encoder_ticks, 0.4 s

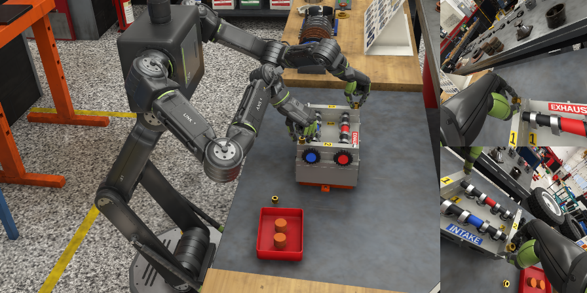R joints 61 36 -66 124 36 -102 75, 448 -108 167, -1 -1 -100, 100 -7 -1, 13, tips 15 27 124, 16 66 125, 7 43 69, -10 40 60, -21 39 55. L joints 59 11 -48 83 12 -106 69, 599 108 166, 1 0 -100, -85 -53 -1, 2, tips 16 -34 123, 17 -59 124, 7 -44 72, -10 -40 64, -21 -39 57. Torso joints 463. Base. Camera 560 -1371 1026, -23 79 -57, 97 22 -7
2747,2453,1297,3464,2461,890,2905,13,15,27,124,16,66,125,7,43,69,-10,40,60,-21,39,55,2715,2176,1498,2993,2188,845,2835,2,16,-34,123,17,-59,124,7,-44,72,-10,-40,64,-21,-39,57,463,0,0,2048

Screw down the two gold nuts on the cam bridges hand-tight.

2743,2523,1312,3468,2538,1057,2703,14,15,26,124,16,67,125,6,43,72,-10,41,65,-21,39,59,2699,2237,1513,3050,2282,950,2667,0,20,-69,106,22,-27,106,7,-44,67,-10,-40,59,-20,-39,54,463,0,0,2048
